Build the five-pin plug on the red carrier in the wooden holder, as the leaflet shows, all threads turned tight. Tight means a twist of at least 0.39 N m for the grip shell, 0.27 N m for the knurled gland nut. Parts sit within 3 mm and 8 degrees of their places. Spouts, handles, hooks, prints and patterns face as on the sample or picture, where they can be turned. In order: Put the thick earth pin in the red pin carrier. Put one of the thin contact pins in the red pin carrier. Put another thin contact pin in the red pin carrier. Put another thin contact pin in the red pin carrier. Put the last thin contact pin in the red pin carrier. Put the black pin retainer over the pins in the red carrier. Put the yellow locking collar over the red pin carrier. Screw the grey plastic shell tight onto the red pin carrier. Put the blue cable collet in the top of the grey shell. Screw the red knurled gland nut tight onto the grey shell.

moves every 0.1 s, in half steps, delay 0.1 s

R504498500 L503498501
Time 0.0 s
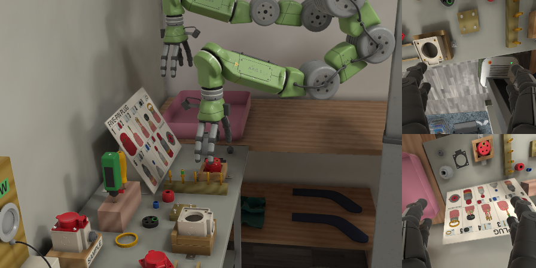C522 R476607678500600500462500407126t518426647i518574647m482574647r482426647e551560679 L503639575500600500538500593126t518574647i518426647m482426647r482574647e578595586

B504503502
B512511506
B524521511
B534530515
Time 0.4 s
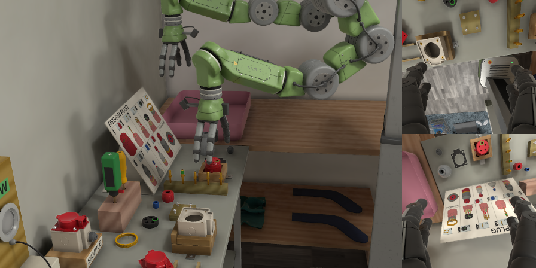C522 R471606675499600500464499407126t518426647i518574647m482574647r482426647e544560676 L500638572499600500536501593126t518574647i518426647m482426647r482574647e572595583

B541536519
B543538520
B540535518
R508496503 B533529515
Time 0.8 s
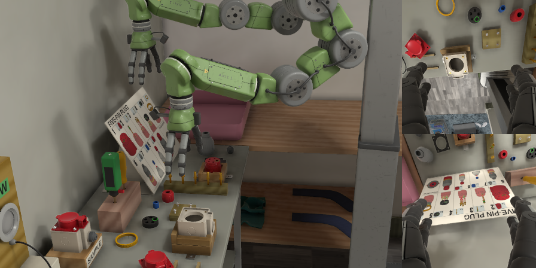C522 R439608654501600500470501405126t518426647i518574647m482574647r482426647e519560663 L475640554501600500531499595126t518574647i518426647m482426647r482574647e552595573

B522520511
B510509505
hold
hold
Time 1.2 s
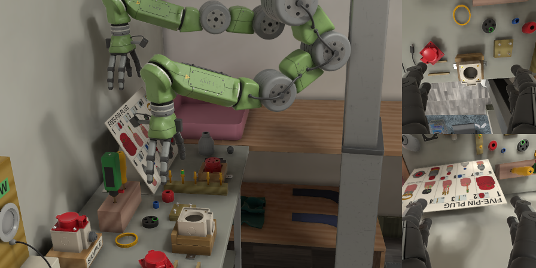C522 R436607650500600500471500404126t518426647i518574647m482574647r482426647e512560659 L473639550500600500529500596126t518574647i518426647m482426647r482574647e547595569

hold
hold
hold
hold
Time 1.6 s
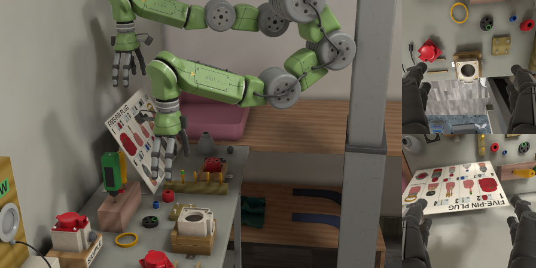C522 R436607651500600500471500404126t518426647i518574647m482574647r482426647e512560659 L473639551500600500529500596126t518574647i518426647m482426647r482574647e546595569

hold
hold
hold
hold
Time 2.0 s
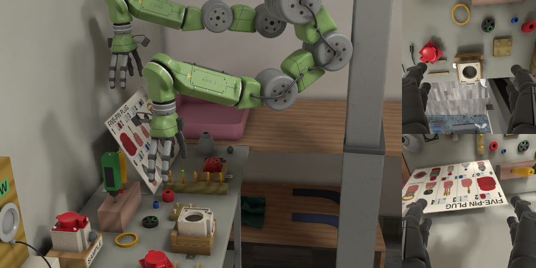C522 R436606651500600500471500404126t518426647i518574647m482574647r482426647e512560658 L473639550500600500529500596126t518574647i518426647m482426647r482574647e546595569

R503506501 L501504502
R500514500e496512500 L497514499e495514498
R500516500e498516501 L499516498e497518499
L503510501
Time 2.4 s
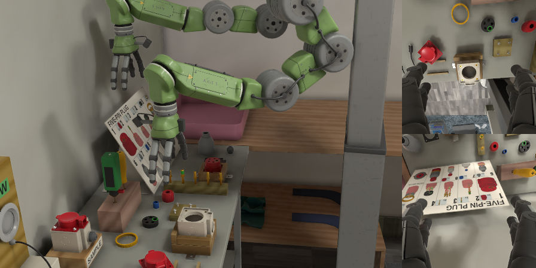C522 R436609651500600500471500404126t518426647i518574647m482574647r482426647e512562658 L473642550500600500529500596126t518574647i518426647m482426647r482574647e546598569

hold
L505496502
hold
hold
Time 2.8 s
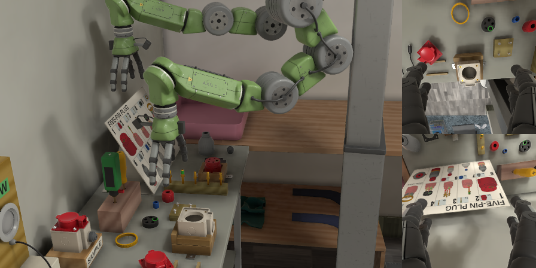C522 R436609651500600500471500404126t518426647i518574647m482574647r482426647e512562658 L473642551500600500529500596126t518574647i518426647m482426647r482574647e546598569

R516516493500510500500t500503500i500498500m500498500r500502500
R530536484500520500500t500508500i500492500m500492500r500508500
R545554478500528500500t500512500i500488500m500488500r500512500
R552560475500534500500t500511500i500489500m500489500r500511500
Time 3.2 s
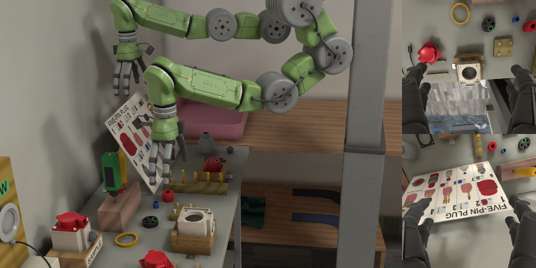C522 R443618647500600500456500410112t518436647i518564647m482564647r482436647e516571657 L473642550500600500529500596126t518574647i518426647m482426647r482574647e546598569

R558566472500536500500t500508500i500489500m500489500r500511500
R556566473500538500500t500506500i500489500m500489500r500511500
R556566473500538500500t500504500i500489500m500489500r500511500
R556566473500536500500t500505500i500489500m500489500r500511500
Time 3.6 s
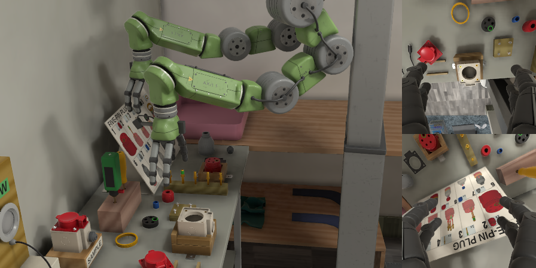C522 R454632641500600500433500426091t518444647i518551647m482551647r482449647e527586655 L473642550500600500529500596126t518574647i518426647m482426647r482574647e546598569

R556568473499536498500t500507500i500489500m500489500r500511500
R556566473499538498500t500508500i500489500m500489500r500511500
R555566471500538500500t500509500i500489500m500489500r500511500
R556566473500536500500t500509500i500488500m500488500r500512500
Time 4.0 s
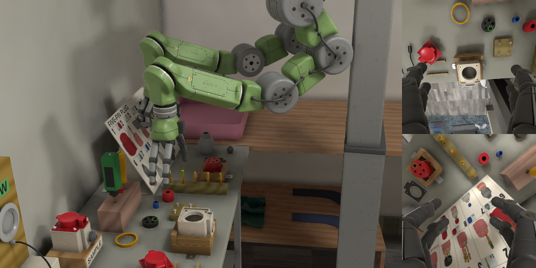C522 R464645635500600500417500445072t518452647i518540647m482540647r482460647e537599654 L473642550500600500529500596126t518574647i518426647m482426647r482574647e546598569

R556566473498536501500t500509500i500488500m500488500r500512500
R552566475498536501500t500508500i500488500m500488500r500512500
R545568478500532500500t500511500i500487500m500487500r500513500
R536568482500524500500t500512499i500488499m500488499r500512499
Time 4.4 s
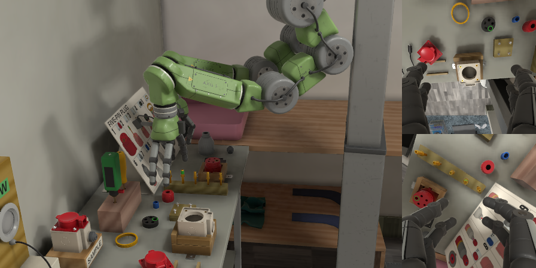C522 R476661629500600500405500470043t518465647i518524647m482524647r482476647e547609653 L473642550500600500529500596126t518574647i518426647m482426647r482574647e546598569

R524564489500514500500t500512499i500494499m500494499r500506499
R511552495498506501500t500513500i500496500m500496500r500504500
R504530500t500503500i500498500m500498500r500502500
Rt500504499i500489497m500489497r500511497
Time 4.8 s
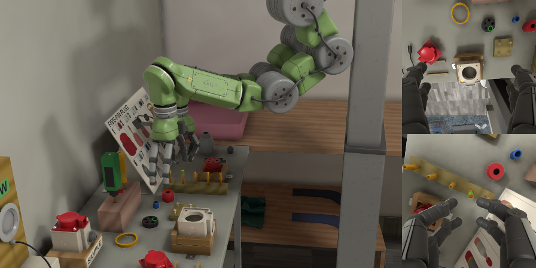C522 R478671628500600500403500474025t518477647i518519647m482519647r482481647e550612653 L473642550500600500529500596126t518574647i518426647m482426647r482574647e546598568

Rt500502500i500499500m500499500r500501500
Rt500505499i500495498m500495498r500505498
Rt500512496i500486494m500486494r500514494
Rt500503500i500503501m500503501r500497501
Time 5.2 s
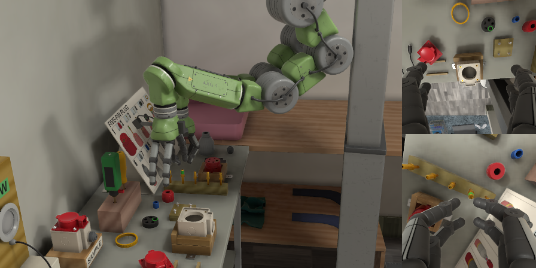C522 R478670628500600500403500474013t518482645i518511644m482511644r482488644e551612654 L473642550500600500529500596126t518574647i518426647m482426647r482574647e546598569

R503498501t500504499i500496499m500496499r500504499
Rt500496503i500511504m500511504r500489504
Rm500507502r500493502
hold
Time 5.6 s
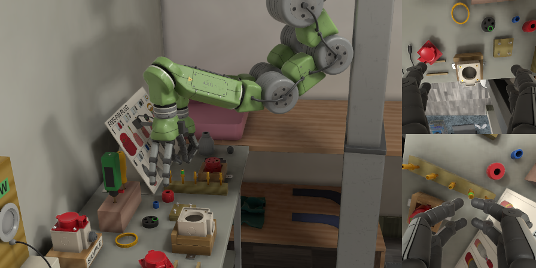C522 R478670628500600500403500474016t518483646i518515646m482515646r482485646e551612654 L473642550500600500529500596126t518574647i518426647m482426647r482574647e546598568

hold
R498518501
R496536500
R496538500
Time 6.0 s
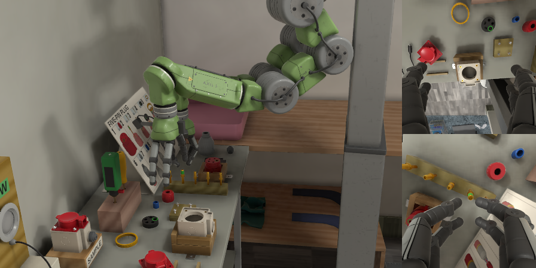C522 R477675628500600500403500474020t518482647i518518647m482518646r482482646e550613653 L473642550500600500529500596126t518574647i518426647m482426647r482574647e546598568

R498530501
R501516502
hold
hold
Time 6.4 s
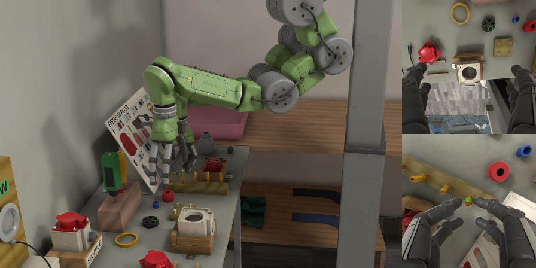C522 R476679628500600500403500474020t518482647i518518647m482518646r482482646e550613653 L473642550500600500529500596126t518574647i518426647m482426647r482574647e546598569

R504500500t500503500i500497500m500498500r500502500
Rt500506500i500495500m500495500r500505500
hold
Rt500506500i500495500m500495500r500505500
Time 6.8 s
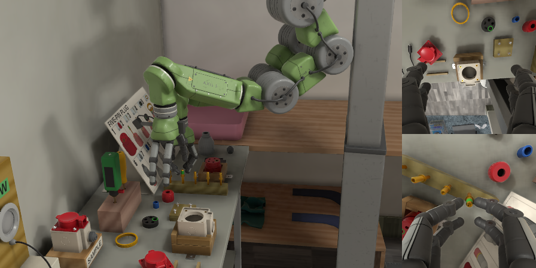C522 R477679628500600500403500474011t518487647i518514647m482515646r482485646e550613653 L473642550500600500529500596126t518574647i518426647m482426647r482574647e546598568

Ri500496500m500495500r500505500
Rt500504498i500495498m500495498r500505498
Rt500506497i500491496m500493497r500507497
hold
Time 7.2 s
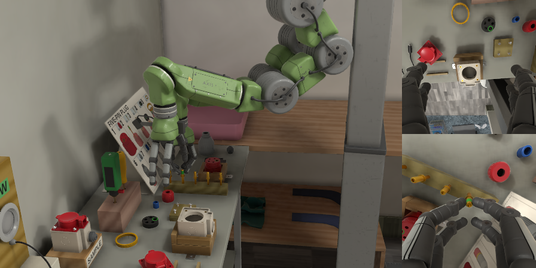C522 R477679628500600500403500474006t518489646i518512646m482509645r482491645e550613653 L473642550500600500529500596126t518574647i518426647m482426647r482574647e546598569

Rt500507498i500491497m500495498r500505498
Ri500491497m500496499r500504499
hold
Ri500490496
Rt500507497m500496498r500504498
R503496501
R503480501i500489496
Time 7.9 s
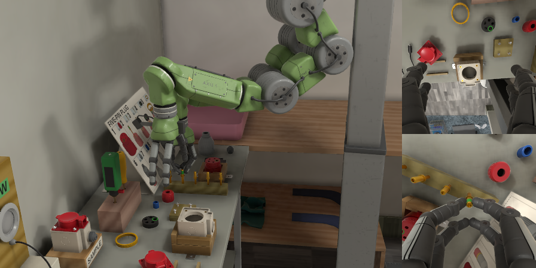C522 R477679628500600500403500474005t518490647i518512646m482506644r482494644e550613653 L473642550500600500529500596126t518574647i518426647m482426647r482574647e546598569

R503460501m500495498r500505498
R503448501
R507444506
R517440514502504499500t500508496i500487495m500494498r500506498
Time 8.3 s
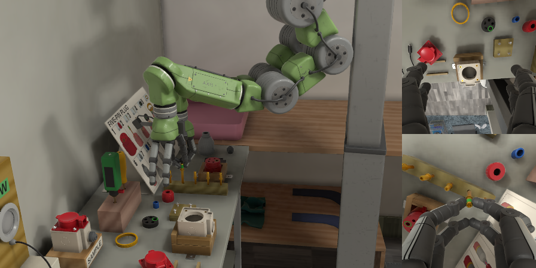C522 R477669628499600500403499474005t518490647i518512647m482506644r482494644e550612654 L473642550500600500529500596126t518574647i518426647m482426647r482574647e546598568

R531442526502508499500
R551452541499510498500
R567462553499512498500i500488495m500494497r500506497
R574470559502514499500
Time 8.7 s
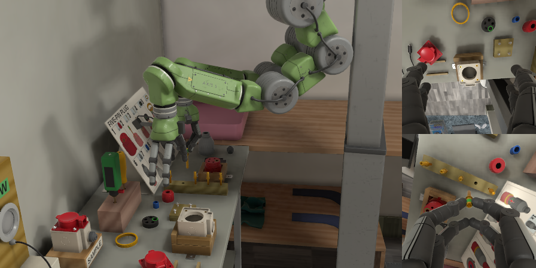C522 R487658636499600499402499481005t518490646i518511646m482506645r482494645e559613658 L473642550500600500529500596126t518574647i518426647m482426647r482574647e546598568

R575472561502514499500
R572474558501514497500
R567480551501514497500
R554500542501512497500e553498516
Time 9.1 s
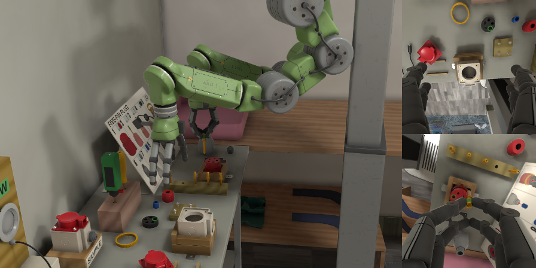C522 R501653648499600500400499491005t518490646i518511646m482506644r482494644e574614663 L473642551500600500529500596126t518574647i518426647m482426647r482574647e546598568

R538522531501508497500e542506512
R523536518e529512507
R512540508502502499500e517512503
R503526503e507506501
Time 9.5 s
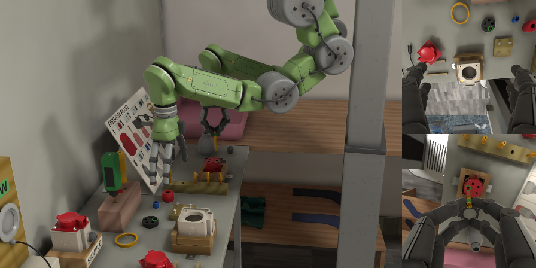C522 R507658652500600500400500494005t518490646i518511646m482506644r482494644e580616665 L473642551500600500529500596126t518574647i518426647m482426647r482574647e546598568

Re503502501
hold
hold
R504510498
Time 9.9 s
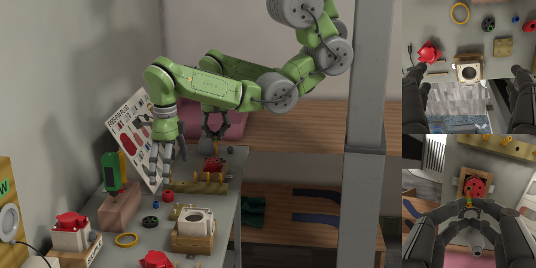C522 R507660652500600500400500495005t518490646i518511646m482506644r482494644e580616665 L473642551500600500529500596126t518574647i518426647m482426647r482574647e546598568

R503520497
R503522497
R502518499
R502516499
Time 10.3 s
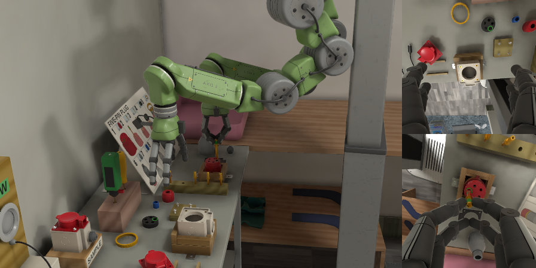C522 R507664651500600501400500495005t518490646i518511646m482506644r482494644e581617665 L473642551500600500529500596126t518574647i518426647m482426647r482574647e546598568

R503518501498500501500
R503524501
R503530501
R503530501
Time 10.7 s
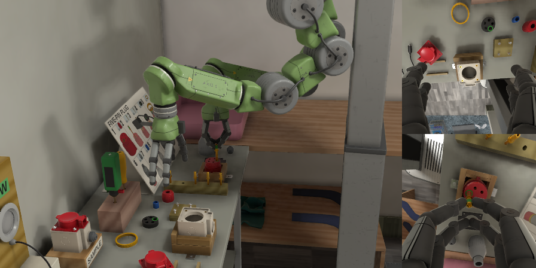C522 R507669651500600500400500495005t518490646i518511646m482506644r482494644e582619665 L473642551500600500529500596126t518574647i518426647m482426647r482574647e546598568

R504530500
R504526500
R503520501
R503510501
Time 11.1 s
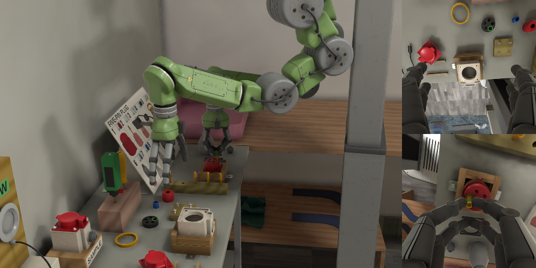C522 R507676651500600500400500495005t518490646i518511646m482506644r482494644e583620665 L473642551500600500529500596126t518574647i518426647m482426647r482574647e546598568

hold
hold
hold
Rt500504499i500494498m500497499r500503499
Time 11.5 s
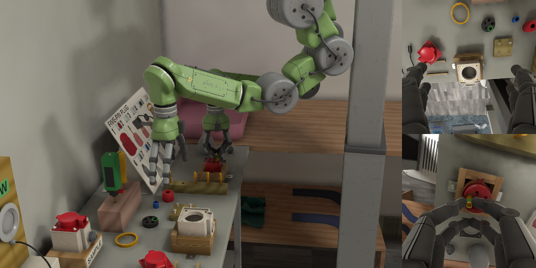C522 R507676651500600500400500495005t518490646i518511646m482506644r482494644e583620665 L473642551500600500529500596126t518574647i518426647m482426647r482574647e546598568

Rt500499500i500499500m500499500r500501500
Ri500501500m500501500r500499500
Rt500499500i500502500m500502500r500498500
Rt500499500i500502500m500502500r500498500
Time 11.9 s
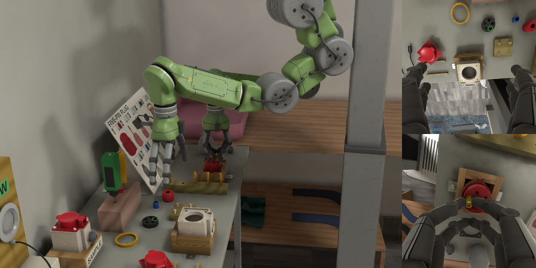C522 R507676651500600500400500495008t518488647i518513647m482507645r482493645e583620665 L473642551500600500529500596126t518574647i518426647m482426647r482574647e546598568

Rt500497500i500503500m500503500r500497500
Rt500495500i500504500m500506501r500494501
Rm500507501r500493501
Ri500501499
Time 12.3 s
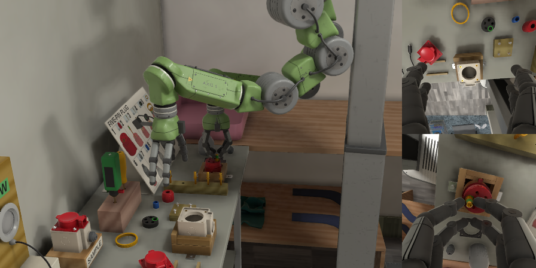C522 R507676651500600500400500495015t518485647i518516647m482511645r482489645e583620665 L473642551500600500529500596126t518574647i518426647m482426647r482574647e546598568

Rm500504501r500496501
R503486501
R500462500
R494448496
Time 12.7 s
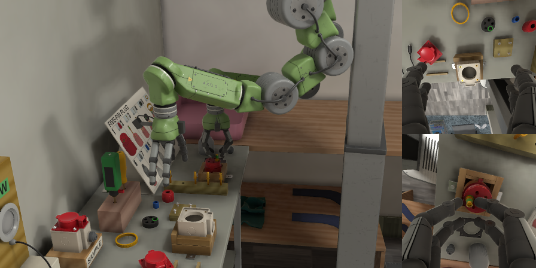C522 R507674651500600500400500495017t518483647i518516646m482516646r482484646e583620665 L473642551500600500529500596126t518574647i518426647m482426647r482574647e546598568

R479446487500502500500
R459460477500504500500
R436480465500506500500
R422496458500508500500
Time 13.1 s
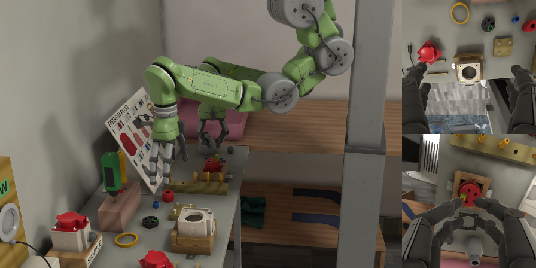C522 R501665648500600500400500497017t518483647i518516646m482516646r482484646e572617663 L473642551500600500529500596126t518574647i518426647m482426647r482574647e546598568

R413502453500510500500
R410504450500510500500
R412504450501508502500
R421510454499508503500
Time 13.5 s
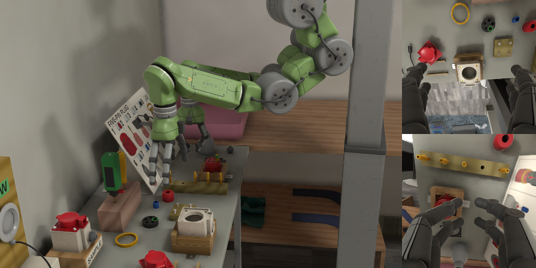C522 R481666638501600501400501504017t518483647i518516646m482516646r482484646e552613656 L473642551500600500529500596126t518574647i518426647m482426647r482574647e546598568

R434522464499508503500
R454536475
R475548487497502503500
R491550495497502503500
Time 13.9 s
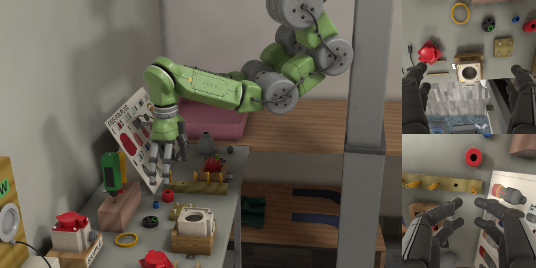C522 R468673630501600501400501508017t518483647i518516646m482516646r482484646e542609652 L473642550500600500529500596126t518574647i518426647m482426647r482574647e546598569

R500542500
R503528501
hold
hold
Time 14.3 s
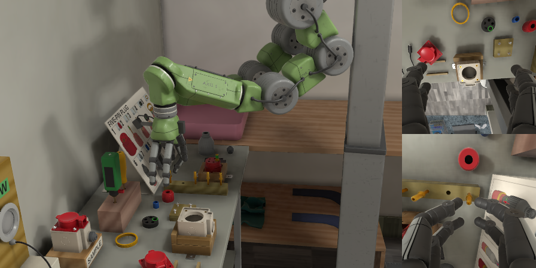C522 R468679630500600500400500509017t518483647i518516646m482516646r482484646e541610652 L473642551500600500529500596126t518574647i518426647m482426647r482574647e546598568

hold
R503500503t500506499i500496500m500496500r500504500
R502502504
Rt500506500i500496501m500495500r500505500
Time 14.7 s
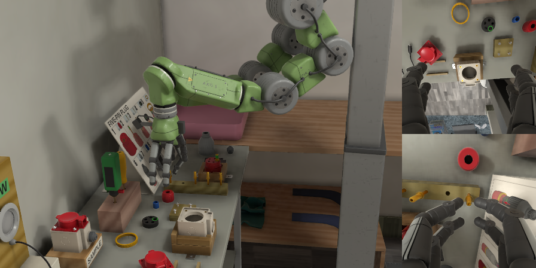C522 R467680630500600500400500509009t518488646i518514646m482513646r482487646e542610652 L473642550500600500529500596126t518574647i518426647m482426647r482574647e546598568

Rt500504500i500496500m500495500r500505500
Rt500504500i500496500m500495500r500505500
Rt500501500i500499500m500495500r500505500
Rm500495500r500505500
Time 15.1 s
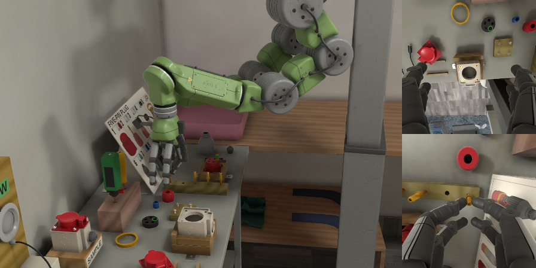C522 R467680630500600500400500509006t518490647i518512647m482509647r482491647e541610652 L473642550500600500529500596126t518574647i518426647m482426647r482574647e546598568

Rt500501500i500499500m500498500r500502500
Rt500505498i500493498m500496498r500504498
Rt500508496i500488495m500491495r500509495
hold
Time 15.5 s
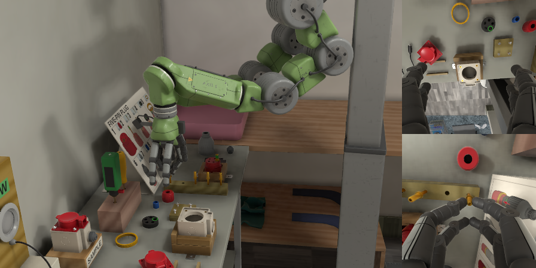C522 R467680630500600500400500509004t518491647i518511647m482506646r482494646e541610652 L473642550500600500529500596126t518574647i518426647m482426647r482574647e546598568

Rt500508497
R503494501
R503478501
R503460501
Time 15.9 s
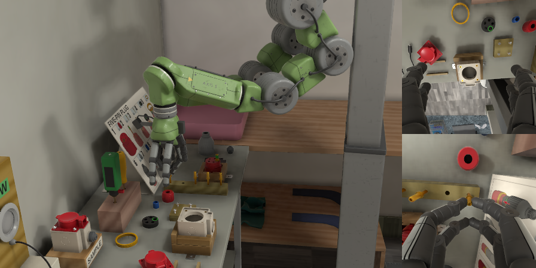C522 R467677630500600500400500509003t518491647i518511646m482506646r482494646e542610653 L473642550500600500529500596126t518574647i518426647m482426647r482574647e546598568

R505446502
R509440505
R523440512500504500500
R542444521502506499500
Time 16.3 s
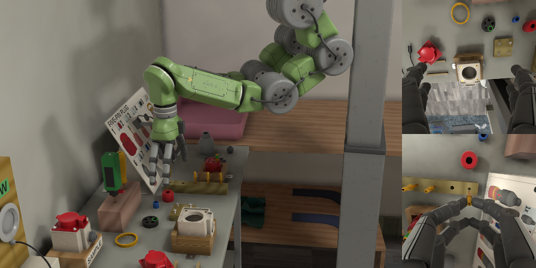C522 R469666631499600500400499510003t518491647i518511646m482506646r482494646e544610653 L473642550500600500529500596126t518574647i518426647m482426647r482574647e546598568

R565454532501510497500
R581464540499514498500
R590472545499514498500
R590474545501514497500
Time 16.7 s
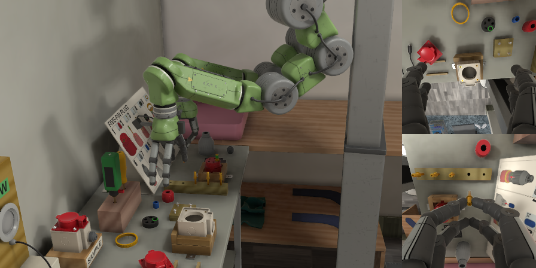C522 R487657640499600499402499519003t518491647i518511646m482506646r482494646e558614658 L473642551500600500529500596126t518574647i518426647m482426647r482574647e546598568

R588476544501514497500
R581480540502512499500
R567498532501510497500
R548520525501508497500
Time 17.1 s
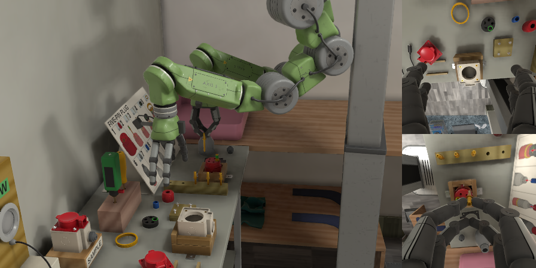C522 R501654647499600499404499527003t518491647i518511646m482506646r482494646e574615663 L473642551500600500529500596126t518574647i518426647m482426647r482574647e546598568

R528538514
R514542507
R505526502
R503508501500502500500
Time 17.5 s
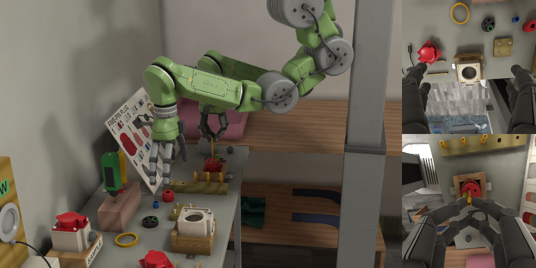C522 R505661649500600500404500528003t518491647i518511646m482506646r482494646e578618664 L473642551500600500529500596126t518574647i518426647m482426647r482574647e546598568

hold
hold
R504512498
R504524498
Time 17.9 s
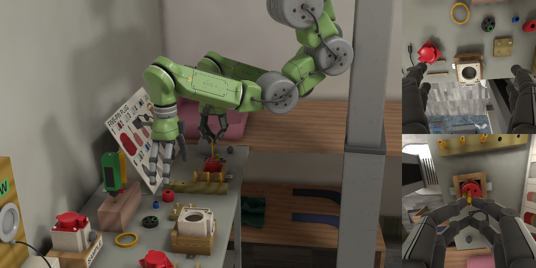C522 R505663649500600500404500529003t518491647i518511646m482506646r482494646e578619664 L473642551500600500529500596126t518574647i518426647m482426647r482574647e546598568

R504524500
R504520500
R503522501
R503526501
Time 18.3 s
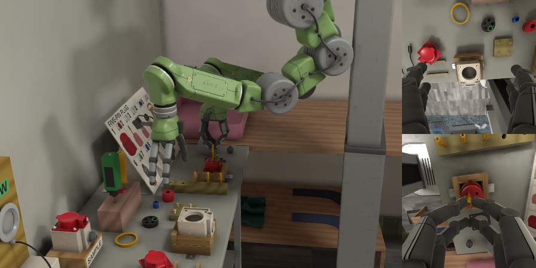C522 R505668649500600500404500529003t518491647i518511646m482506646r482494646e579620664 L473642551500600500529500596126t518574647i518426647m482426647r482574647e546598568

R503530501
R503534501
R503532501
R503524501
